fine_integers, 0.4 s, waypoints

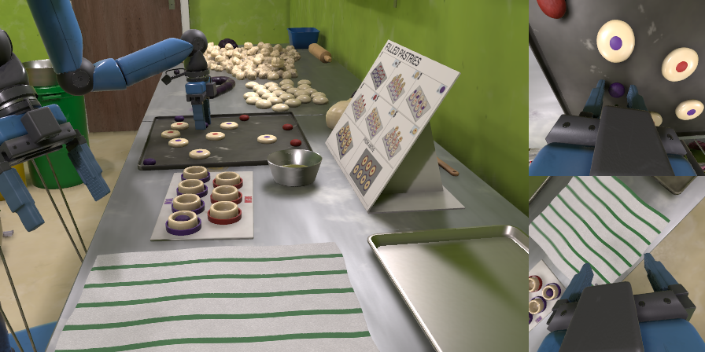R 395 -478 171, 50 -27 -82, -48 -88 0, 94. L 419 409 20, 6 -1 -100, -13 -99 1, 43. Base. Camera 681 -1099 456, -5 93 -37, 100 5 -1
39455,-47841,17093,27787,-7084,8623,9400,41896,40942,1968,31240,-2034,993,4273,0,0,0

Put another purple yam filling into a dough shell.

39455,-47847,17090,27788,-7085,8623,9400,41909,40939,1939,31240,-2032,994,2573,1,-15,-2
